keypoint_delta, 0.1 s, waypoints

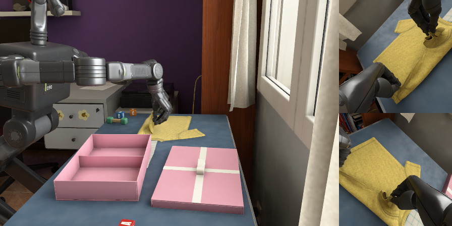R -64 400 1282, -43 90 8, 90 43 6, 0, tips 14 43 124, 22 52 126, 2 49 124, -12 47 122, -27 49 109. L -74 416 1481, -31 95 5, -89 -30 33, 0, tips 13 -44 123, 21 -47 125, 3 -50 127, -13 -47 122, -28 -49 110. Base. Camera 469, 0 28 96, 100 1 0

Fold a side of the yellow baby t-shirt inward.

R504510499496498500504502501t507540476i496473487m503490494r500501500l500501500 L511504498490495503489497503t508463478i497522489m502514492r500499500l500500500
